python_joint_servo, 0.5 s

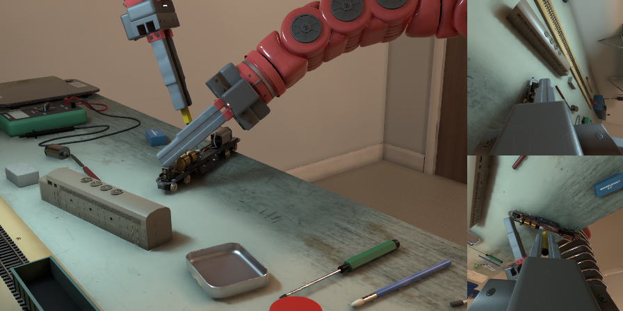R joints 55 30 -26 -6 17 -25 39, 591 -253 951, -14 27 -95, -75 -66 -8, 10. L joints -28 9 -10 15 -48 -13 110, 653 -186 899, 79 -22 -57, 44 -45 78, 0. Torso joints 829. Camera 991 447 1140, -54 -78 -32, -82 58 -3
right.servo_j([0.965, 0.531, -0.454, -0.107, 0.294, -0.443, 0.682])
right.gripper.move(0.010)
left.servo_j([-0.497, 0.155, -0.168, 0.259, -0.832, -0.222, 1.916])
left.gripper.move(0.000)
torso.move(0.829)

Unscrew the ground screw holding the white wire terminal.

right.servo_j([0.981, 0.511, -0.456, -0.083, 0.239, -0.464, 0.509])
right.gripper.move(0.001)
left.servo_j([-0.495, 0.156, -0.168, 0.257, -0.829, -0.222, 1.916])
